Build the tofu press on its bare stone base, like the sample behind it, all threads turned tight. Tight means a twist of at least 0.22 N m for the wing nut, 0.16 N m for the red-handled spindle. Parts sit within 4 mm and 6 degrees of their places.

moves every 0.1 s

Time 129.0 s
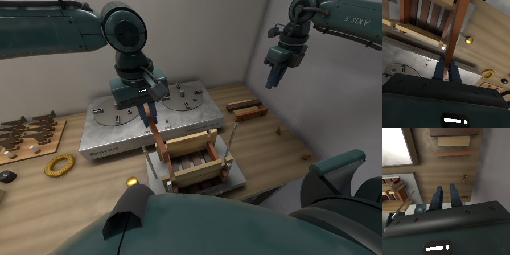C548 R570573365500600500589500546018e612523303 L476575319499600500409499458011e409514284 E482548

L521529487499512500500
L511536494500508499500
L504530498
L501519499500501500500
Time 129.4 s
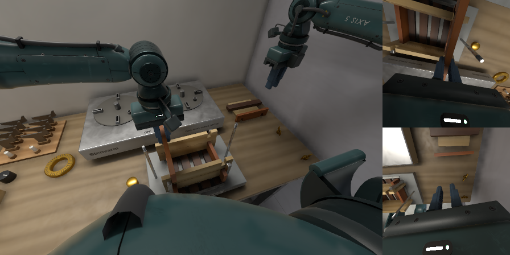C548 R570573365500600500589500546018e612523303 L482588315500600500405500470011e413521288 E482548

L500509500
L499504500e501499500
L499501500
L500500500
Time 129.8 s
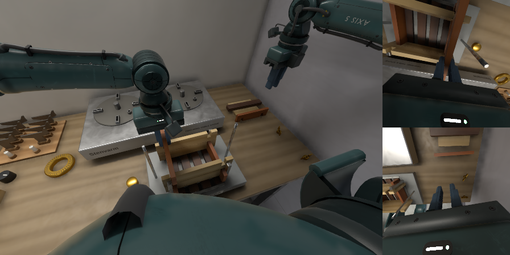C548 R570573365500600500589500546018e612523303 L482590315499600499405499470011e413521288 E482548

hold
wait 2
L499500500
L498502500
L499506500
